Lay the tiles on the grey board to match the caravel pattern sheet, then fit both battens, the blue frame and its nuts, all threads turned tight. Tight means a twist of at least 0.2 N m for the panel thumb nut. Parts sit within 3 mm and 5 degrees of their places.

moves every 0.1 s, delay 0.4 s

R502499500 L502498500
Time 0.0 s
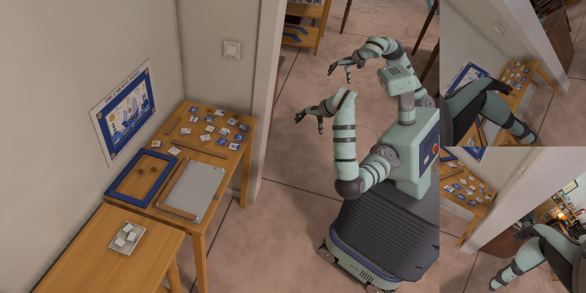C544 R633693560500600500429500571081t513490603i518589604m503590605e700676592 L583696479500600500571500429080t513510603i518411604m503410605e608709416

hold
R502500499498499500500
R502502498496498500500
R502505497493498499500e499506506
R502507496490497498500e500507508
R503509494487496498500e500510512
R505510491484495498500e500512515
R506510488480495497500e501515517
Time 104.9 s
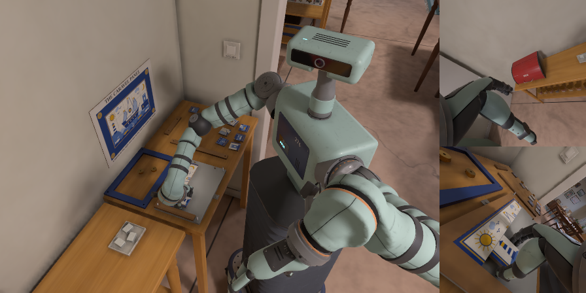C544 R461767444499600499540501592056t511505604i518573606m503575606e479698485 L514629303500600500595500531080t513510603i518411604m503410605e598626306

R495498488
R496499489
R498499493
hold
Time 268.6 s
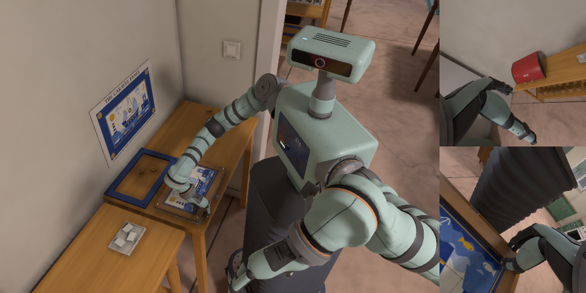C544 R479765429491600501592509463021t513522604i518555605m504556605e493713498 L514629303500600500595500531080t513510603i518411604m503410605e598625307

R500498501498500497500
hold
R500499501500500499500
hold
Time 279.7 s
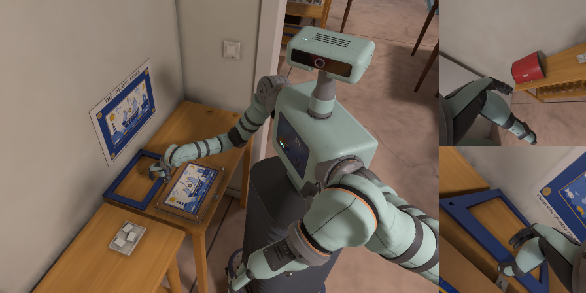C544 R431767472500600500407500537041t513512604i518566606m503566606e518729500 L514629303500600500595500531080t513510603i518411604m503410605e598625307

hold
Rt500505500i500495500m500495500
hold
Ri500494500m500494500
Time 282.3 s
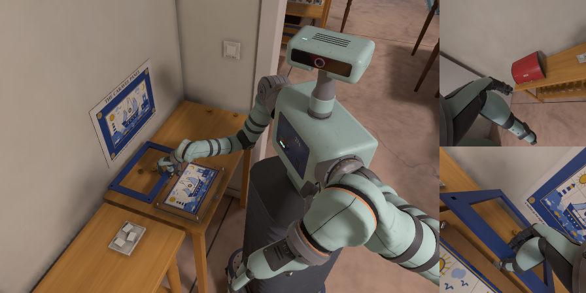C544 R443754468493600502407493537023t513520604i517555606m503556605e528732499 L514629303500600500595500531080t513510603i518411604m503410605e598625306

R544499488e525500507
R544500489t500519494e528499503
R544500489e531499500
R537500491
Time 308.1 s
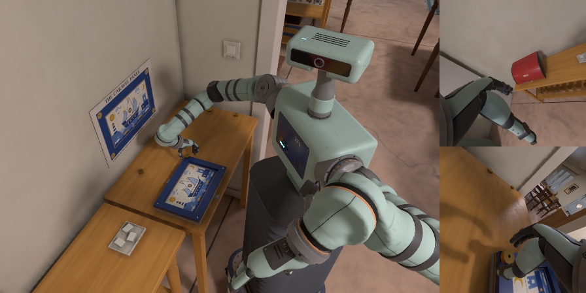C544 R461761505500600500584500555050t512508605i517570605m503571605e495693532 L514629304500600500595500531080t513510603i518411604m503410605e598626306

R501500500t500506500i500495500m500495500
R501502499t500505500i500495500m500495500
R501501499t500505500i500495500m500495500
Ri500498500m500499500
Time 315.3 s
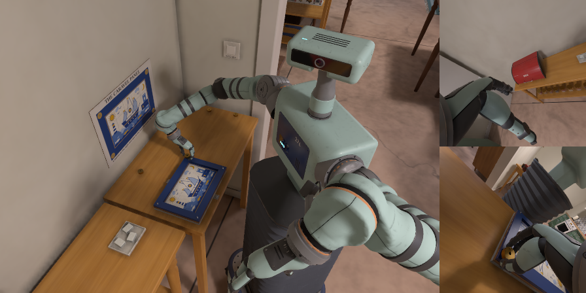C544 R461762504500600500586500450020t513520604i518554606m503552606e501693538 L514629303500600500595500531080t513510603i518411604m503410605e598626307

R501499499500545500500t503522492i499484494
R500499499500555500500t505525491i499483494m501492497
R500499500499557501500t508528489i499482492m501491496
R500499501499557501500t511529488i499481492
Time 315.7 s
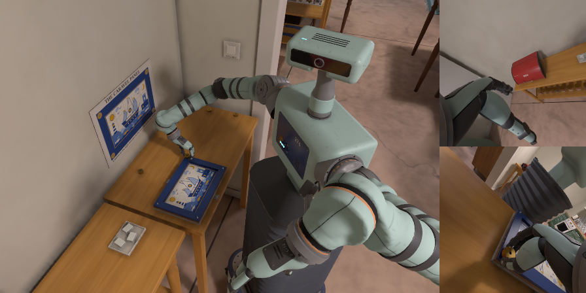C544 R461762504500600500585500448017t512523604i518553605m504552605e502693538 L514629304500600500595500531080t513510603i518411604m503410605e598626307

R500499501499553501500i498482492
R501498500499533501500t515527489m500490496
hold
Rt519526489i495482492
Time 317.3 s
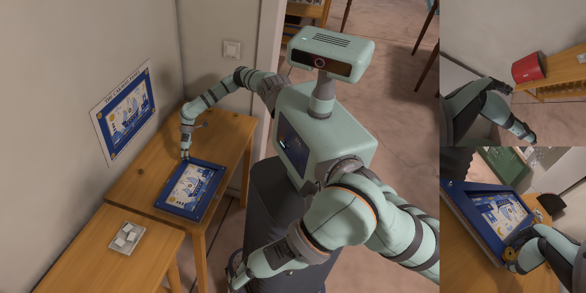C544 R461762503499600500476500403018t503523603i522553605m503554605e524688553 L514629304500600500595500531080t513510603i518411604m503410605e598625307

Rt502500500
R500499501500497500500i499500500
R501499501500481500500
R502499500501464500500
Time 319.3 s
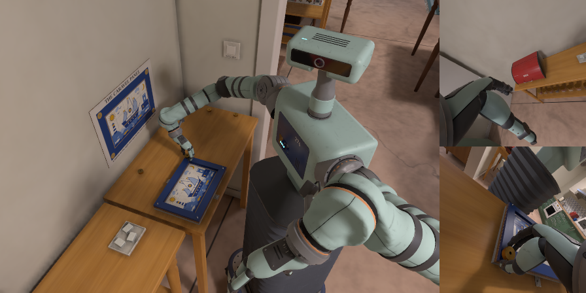C544 R461762504500600500571500430028t512519604i518559605m503559605e505693541 L514629303500600500595500531080t513510603i518411604m503410605e598625307

Rt500501500i500497499m501500500
Rt501512497i500490497m500497498
Rt502522493i499484495m500494497
Rt503525491i499482494m500492497
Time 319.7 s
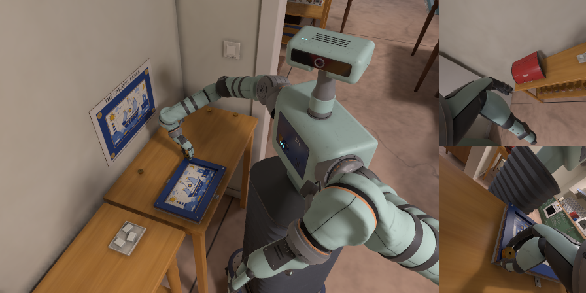C544 R461762504500600500571500430021t512521604i518555606m503554605e505693541 L514629304500600500595500531080t513510603i518411604m503410605e598626307

R501499500500502500500t502520493i499486495m500494497
R501499500500517500500i499486495
R501498500500534500500
R501498500500541500500t504521493i498485495
R501499500500542501500t507524492i498484494m501492497
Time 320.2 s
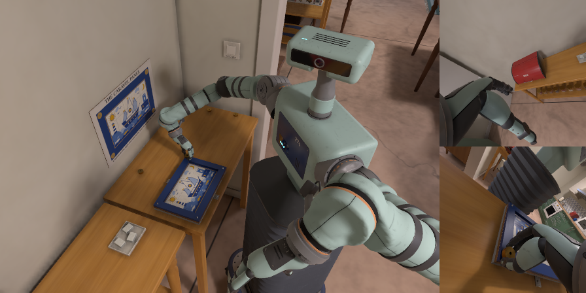C544 R461762504500600500571500430017t512523604i518552605m503552605e505693541 L514629304500600500595500531080t513510603i518411604m503410605e598626307

R501499500500542501500t510526490i498482493m501491497e527490518
R500498500499539501500t513528489i499481492
R500498500499525501500
Rt513528489m500490496
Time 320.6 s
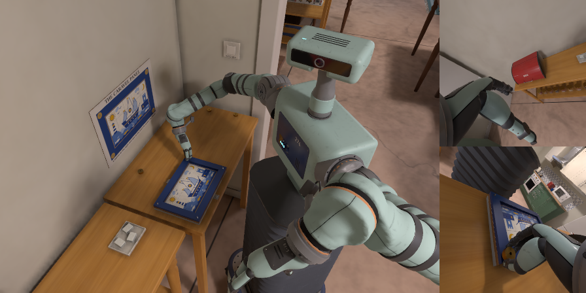C544 R461762504500600501529501404016t507523603i518552605m503552604e513692546 L514629304500600500595500531080t513510603i518411604m503410605e598626307

hold
Rt515528489i497484493m501489495
Rt512522493i497488495m501492497
Rt504508498i499496498m500497499
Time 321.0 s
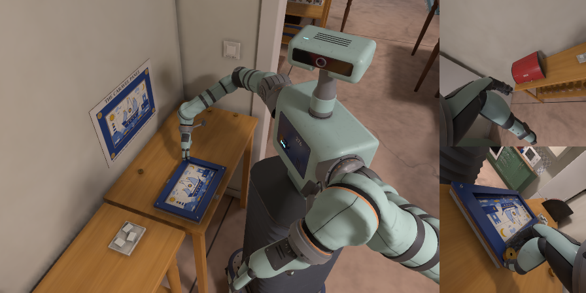C544 R461762503500600500485500401016t506524603i520550605m503553605e522688552 L515629304500600500595500531080t513510603i518411604m503410605e598625307

Rt499500500i501500500m499501500
Rt500499500i500501500m500501500
Rt500498500i500501500m500502500
Rt501498500i500502500m500502500
Rt502495500i500507500m500505500
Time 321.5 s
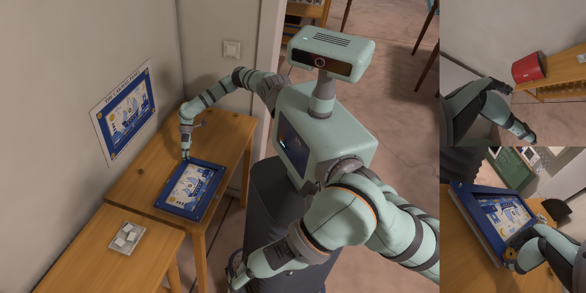C544 R461762503500600500485500401017t506523604i520551605m503554605e523688552 L514629304500600500595500531080t513510603i518411604m503410605e598625307

Rt504491501i500513500m500509500
Rt505494501i498511500
Rt505497501i498506500
Ri498501500
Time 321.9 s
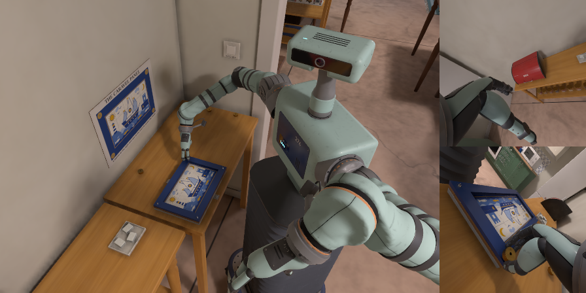C544 R461762503500600500484500401021t505521604i521553606m503556605e523688552 L514629304500600500595500531080t513510603i518411604m503410605e598625307

hold
R500497500
R500492500t501500500
R500487500500501500500
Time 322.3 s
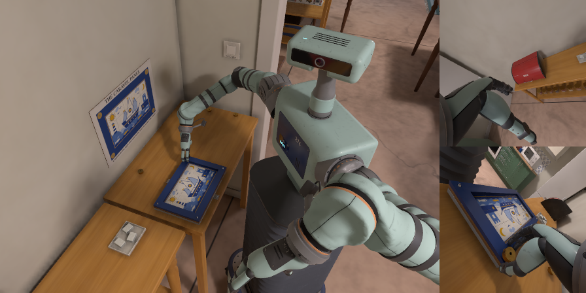C544 R461762503500600500484500401038t510514605i519565606m503564606e523688552 L514629304500600500595500531080t513510603i518411604m503410605e598625307

R496487499500502500500
R489490496500505500500
R472493490500512500500
R456495485500518500500
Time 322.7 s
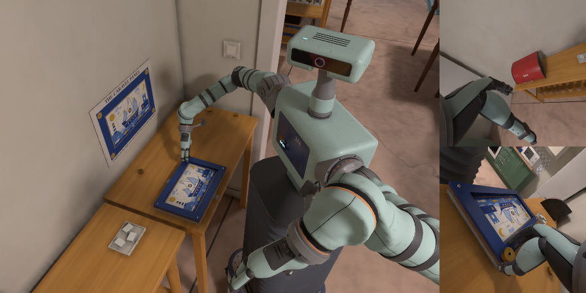C544 R461761503500600500484500401039t512514605i518565606m503565606e522687553 L514629304500600500595500531080t513510603i518411604m503410605e598625307

R449497483500521500500
R446498482500523501500
R446498481500523501500
R447498482500522501500
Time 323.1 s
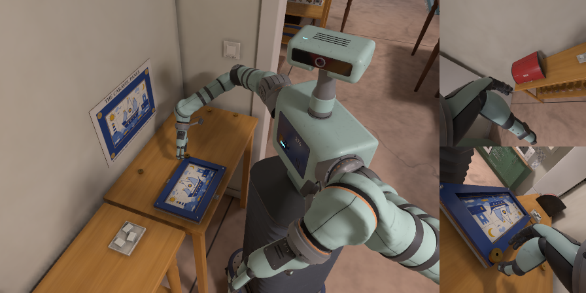C544 R454757501500600500475500403038t513514605i518565606m503565606e519686551 L515629304500600500595500531080t513510603i518411604m503410605e598625307

R448499483501522502500
R452500484501521502500
R466501488500515502500
R482503493500508501500
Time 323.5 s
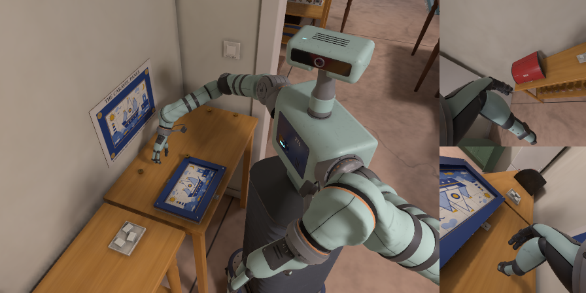C544 R431757494501600500445501417038t513514605i518565606m503565606e505691541 L514629304500600500595500531080t513510603i518411604m503410605e598625307

R493506497501504501500
R498508500
R500505501
hold
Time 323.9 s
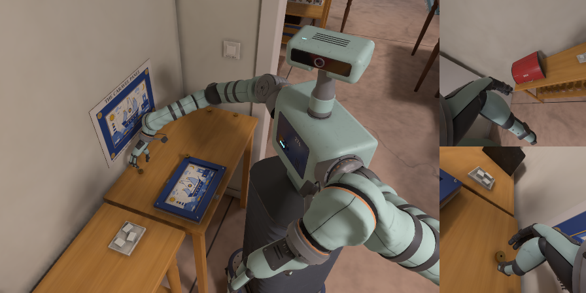C544 R411757487501600500424500435039t513514605i518565606m503565606e493694528 L514629303500600500595500531080t513510603i518411604m503410605e598625306

hold
hold
R501505500
R500512501499500500500
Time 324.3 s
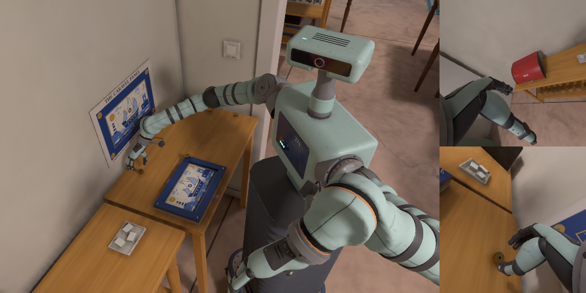C544 R409760487500600500421500438039t513514605i518565606m503565606e492696525 L514629304500600500595500531080t513510603i518411604m503410605e598626306

R500514501
R501514500
R501511500
R501507500
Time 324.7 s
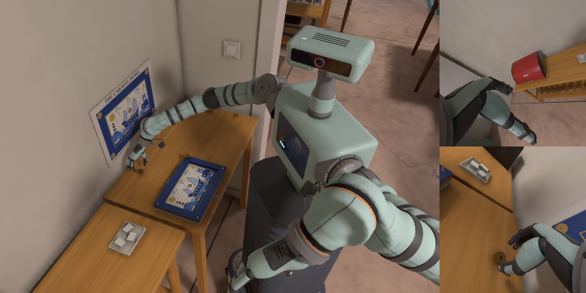C544 R409762487500600500422500438039t513514605i518565606m503565606e492696524 L514629303500600500595500531080t513510603i518411604m503410605e598625306

R501503501
hold
hold
hold
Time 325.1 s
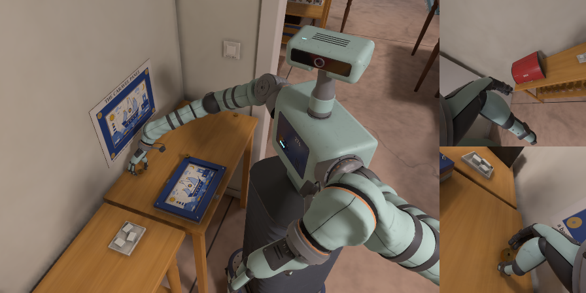C544 R408769487500600500422500438039t513514605i518565606m503565606e491700521 L514629303500600500595500531080t513510603i518411604m503410605e598625306

Rt500506500i500494500m501494500
hold
Rt500506500i500494500m500494500
Rt500505500i500494500m500494500
Rt500505500i500494500m500494500
Rt500505500i500494500m500494500
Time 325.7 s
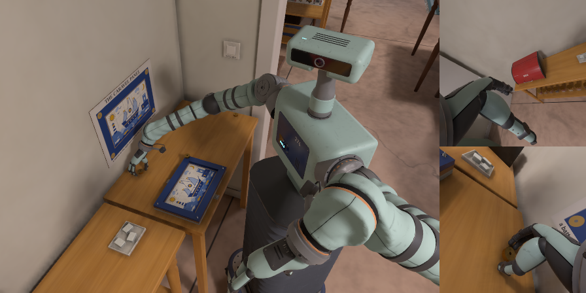C544 R409769487500600500421500438036t513515605i518563606m503564606e492700520 L514629303500600500595500531080t513510603i518411604m503410605e598625306

Rt500501500m500494500
Rt500504499i499497499m500499499
Rt500509497i499495498m500499498
Rt501514496i499493497m500498498
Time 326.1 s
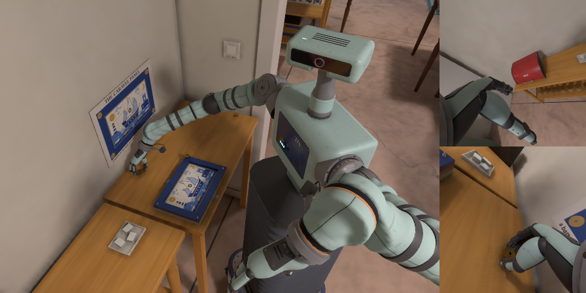C544 R409769487500600500421500438021t513521605i518555606m504555606e492700520 L514629303500600500595500531080t513510603i518411604m503410605e598625306

R500491500t501512497
R500478500i500492498m500495499
R503470499500498501500t501511497
R507469495500494500500
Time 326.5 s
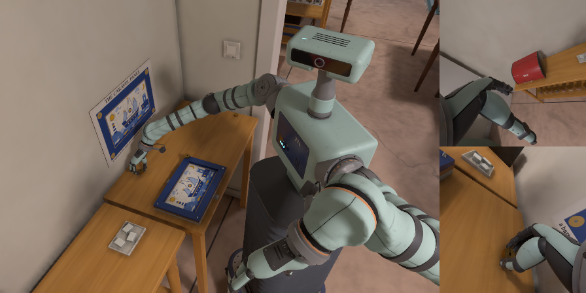C544 R409769487500600500421500438019t513522605i518553606m503554605e491700520 L514629303500600500595500531080t513510603i518411604m503410605e598625306

R513475489500485500500
R521485481499475500500
R528493476499468499500
R531497473500463499500
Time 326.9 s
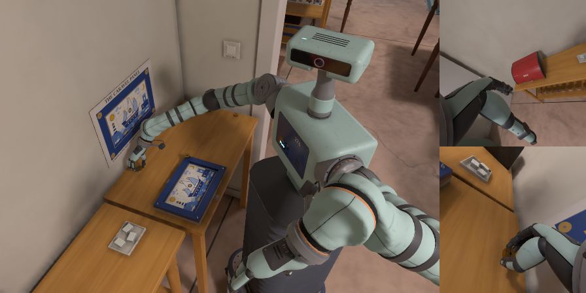C544 R409762486499600500422500437018t513523604i518553606m503554606e492697524 L514629303500600500595500531080t513510603i518411604m503410605e598625306

R532498471500461500500
R533499470500460500500
R533499470500460499500
R533499470499461499500
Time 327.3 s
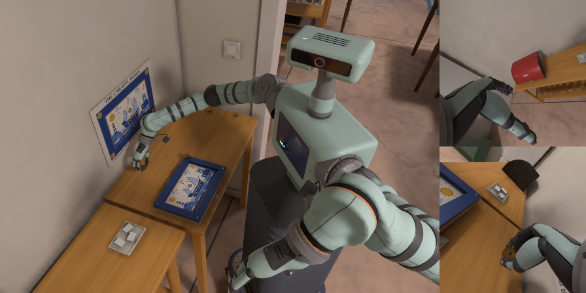C544 R417755479499600500447500415018t513523604i518553606m503554606e493695527 L514629304500600500595500531080t513510603i518411604m503410605e598625306

R533499471499461499500
R533499470500460499500
R533499470500460499500
R533499470500461499500
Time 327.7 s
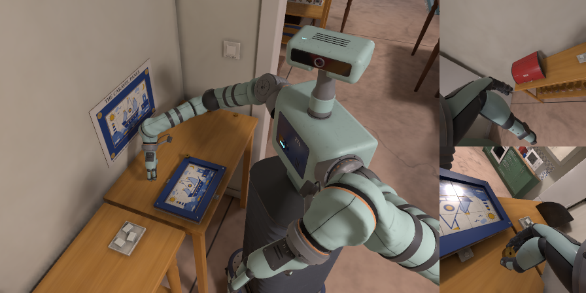C544 R431755466499600500503501400018t513523604i518553606m503554606e490697522 L514629303500600500595500531080t513510603i518411604m503410605e598625306

R533499470500461500500
R533499471500461500500
R533498471500461499500
R533498471500461499500
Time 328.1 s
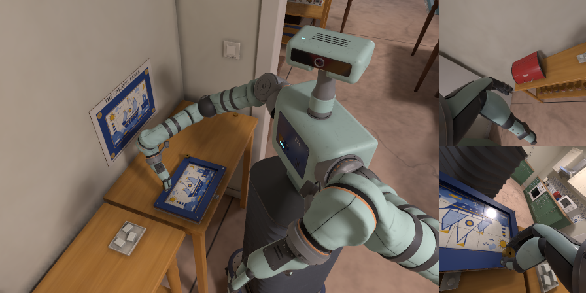C544 R444755453499600500559500419018t513523604i518553606m503554606e486699512 L514629303500600500595500531080t513510603i518411604m503410605e598625306

R533499471500461500500
R532499471500461500500
R529499474500464500500
R525499478500471500500
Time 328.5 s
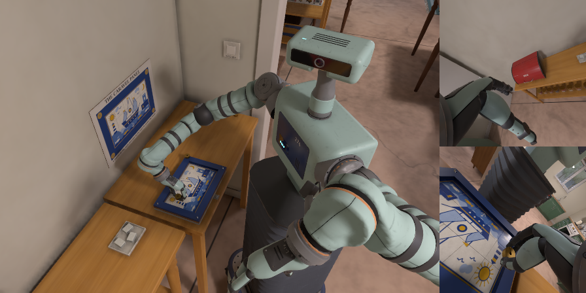C544 R458755440499600500594500465018t513523604i518553606m503554606e482699499 L514629303500600500595500531080t513510603i518411604m503410605e598625306

R518498486500480500500
R508498495500491500500
hold
hold
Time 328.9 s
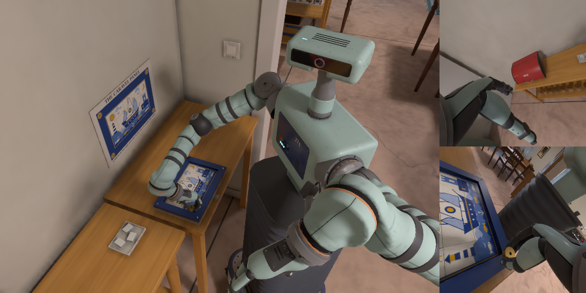C544 R470756429499600499599501516018t513523604i518553606m503554606e480699483 L514629303500600500595500531080t513510603i518411604m503410605e598625306

hold
hold
R500504501
R499509501501500500500
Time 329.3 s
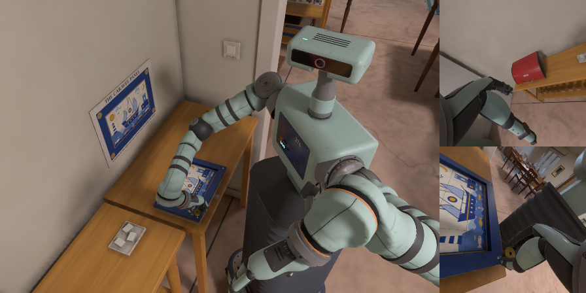C544 R476756423499600500592501540018t513523604i518553606m503554606e480698478 L514629303500600500595500531080t513510603i518411604m503410605e598625307

R500509502
R500506502500500500500
R500503501
R500502501500503500500
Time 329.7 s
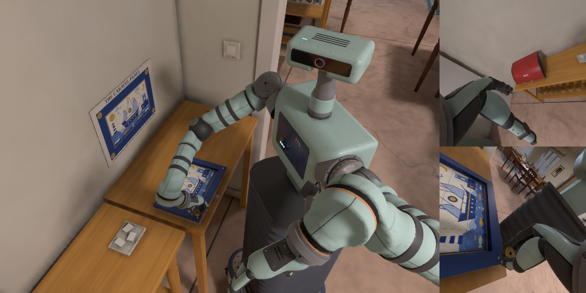C544 R476757423500600500592500539018t513523604i518553606m503554606e480699477 L514629303500600500595500531080t513510603i518411604m503410605e598625306

R501501501500519500500
R501500501499537501500
R501499501499545501500
R501499502500546500500t500510497i499491497m501495497
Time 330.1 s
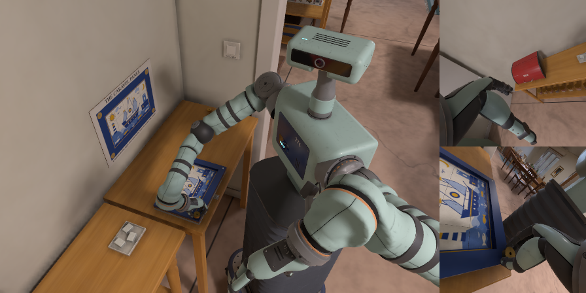C544 R476760423500600500592500539018t513523604i518553606m503554606e482700476 L514629303500600500595500531080t513510603i518411604m503410605e598625306

R501499501500545500500
R501499501499545500500
R501499501499546500500
R501499501499546500500e523515533
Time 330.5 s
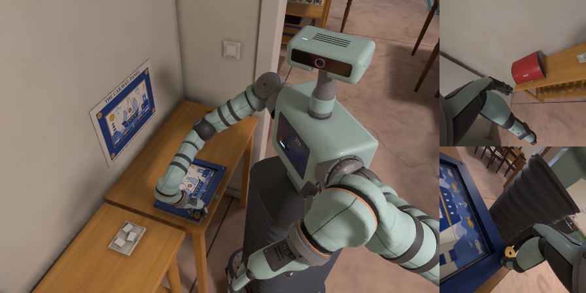C544 R476761423499600500600501494018t513523604i518554606m503554606e483704485 L514629303500600500595500531080t513510603i518411604m503410605e598625307

R501499501499546500500
R501498501499543500500
R501498501499526501500
R500498501499509501500
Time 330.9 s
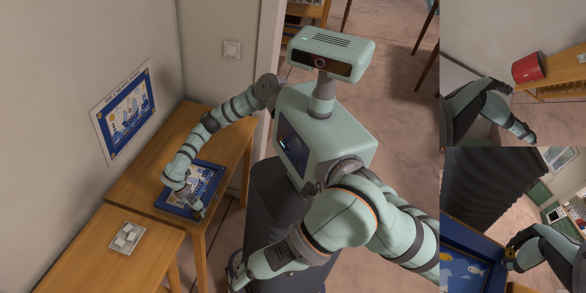C544 R476761423500600501573501431018t512523604i518553605m504554605e490709501 L514629303500600500595500531080t513510603i518411604m503410605e598625306

hold
R500498501500500500500t503511498i499493498m500495499
hold
Rt502509498i499494498m500496499
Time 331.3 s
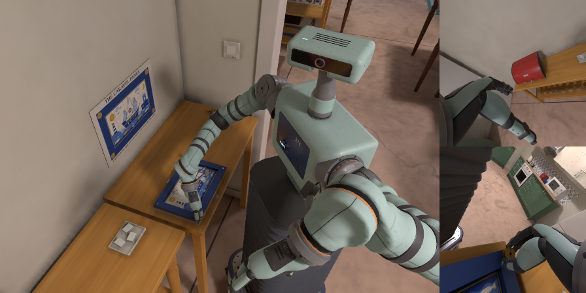C544 R477761423500600500524500403018t511523604i518553605m504554605e499714511 L514629303500600500595500531080t513510603i518411604m503410605e598625306

R501499501t500503499i500498499m500499499
Rt499499500i501500500m500501500
Rt499499500i500501500m500502500
Rt500498500i500502500m500502500
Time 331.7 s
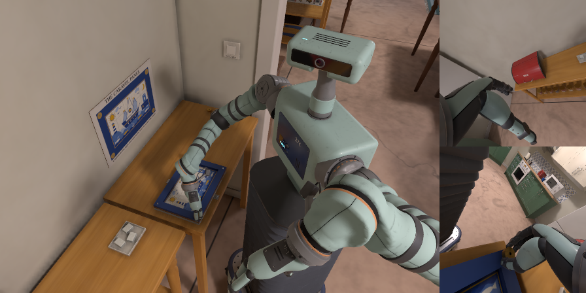C544 R476761423500600500523500403018t512523604i518553605m504554605e499714511 L514629303500600500595500531080t513510603i518411604m503410605e598625307

Rt500498500i500502500m500503500
Rt500495500i500507500m500505500
Rt500490500i500512500m500511500
Rt501489500i499513500m500512500
Ri499509500
hold
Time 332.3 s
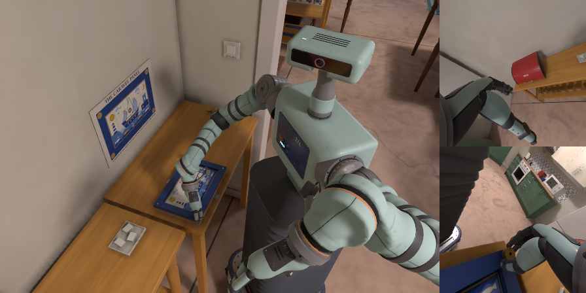C544 R476761423500600500523500403024t512520605i519556605m503557605e499714511 L514629303500600500595500531080t513510603i518411604m503410605e598625306

hold
Rm500501500
hold
R500499501500496500500
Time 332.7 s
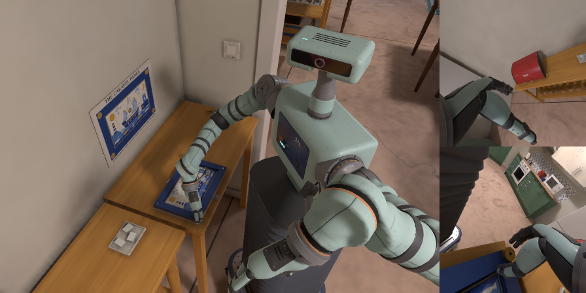C544 R476761423500600500523500403048t513509605i518569606m503569605e499714511 L514629303500600500595500531080t513510603i518411604m503410605e598625306

R500499501500476500500e487494487
R500498500500454500500
R500498500500444500500
R500498501500443499500
R501498501500442499500
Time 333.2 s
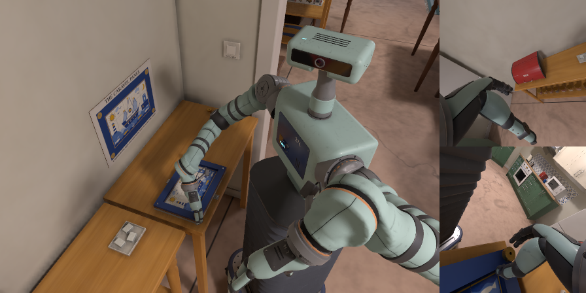C544 R476761423500600500530500405050t513508605i518570606m503571605e499714511 L514629303500600500595500531080t513510603i518411604m503410605e598625306

R501497501500442500500
R500497501501442500500
R500498502501442500500
R500498501501443501500
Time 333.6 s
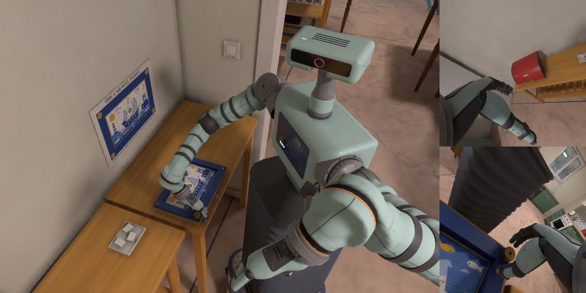C544 R476761423500600500590500457050t513508605i518570606m503571605e487707497 L514629303500600500595500531080t513510603i518411604m503410605e598625307

R500498501500446501500
R500499501501466500500
R500499501501488500500
hold
